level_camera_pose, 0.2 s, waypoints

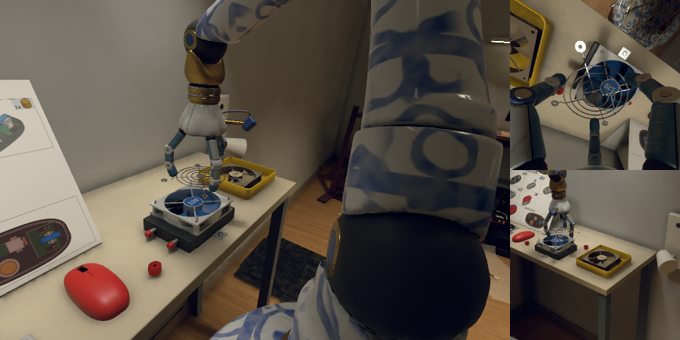R -86 236 518, 1 100 2, -48 2 -88, 99, tips 0 -56 147, 50 28 146, -51 29 147. Base. Camera 342, 4 38 92, 99 -11 0
R479559380501600502452502412099t500500500i500500500m500500500 B500500500

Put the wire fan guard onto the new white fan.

R476561374500600500452501412084t500503500i493497500m507497500
